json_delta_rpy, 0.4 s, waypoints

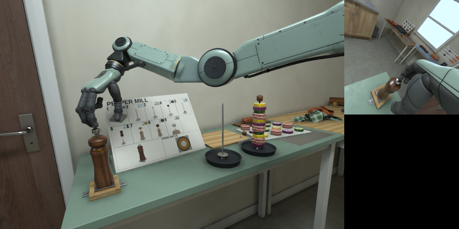R 812 93 223, 0 1 -100, 23 97 1, 67, tips 19 13 149, 31 99 150, 8 99 150, -13 48 80. Base. Camera 404 488 325, 40 -90 -19, -92 -39 -6

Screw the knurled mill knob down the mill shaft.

{"arm": {"position": {"x": 0.0, "y": 0.0, "z": 4.0}, "rotation": {"roll": -0.3, "pitch": -0.1, "yaw": -0.4}, "grip": 0.57, "thumb": {"thumb_x": 0.1, "thumb_y": 0.1, "thumb_z": 0.0}, "index": {"index_x": -0.7, "index_y": -0.3, "index_z": 0.2}, "middle": {"middle_x": 0.0, "middle_y": 0.1, "middle_z": -0.1}, "ring": {"ring_x": 0.0, "ring_y": 0.0, "ring_z": -0.4}}, "base": {"forward": 0.4, "left": 0.0, "turn_left": 0.0}}
